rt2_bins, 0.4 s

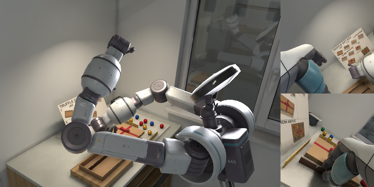R 798 -69 897, 5 -27 -96, 14 -95 27, 0, tips 22 48 153, 33 65 155, 9 67 154. L 620 192 1435, 0 0 -100, -100 0 0, 119, tips 21 14 152, 30 -130 154, 6 -130 154. Base. Camera -295 1077 1971, 55 -72 -42, -77 -63 7

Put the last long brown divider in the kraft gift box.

0 124 133 166 128 129 139 255 128 128 128 128 128 128 128 128 128 128 128 128 128 128 128 0 128 128 128 128 128 128 128 128 128 128 128 128
